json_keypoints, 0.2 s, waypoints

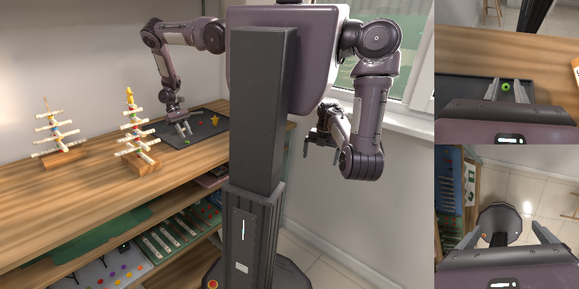R 308 -105 29, 0 0 -100, 0 -100 0, 110. L 168 483 52, -18 -65 -74, -96 26 0, 32. Base. Camera -739 -268 611, 75 48 -47, 53 -85 -1
{"right": {"points": [308.0, -105.0, 148.9, 307.7, -40.2, 28.8, 307.7, -170.2, 29.0]}, "left": {"points": [189.0, 560.4, 141.5, 142.7, 489.7, 52.5, 192.6, 476.1, 52.3]}, "base": [0.0, 0.0, 0.000]}

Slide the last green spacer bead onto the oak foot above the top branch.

{"right": {"points": [307.8, -105.0, 148.9, 307.8, -40.3, 28.7, 307.7, -170.3, 29.0]}, "left": {"points": [187.8, 560.2, 127.4, 142.0, 489.0, 38.6, 192.0, 475.8, 38.4]}}
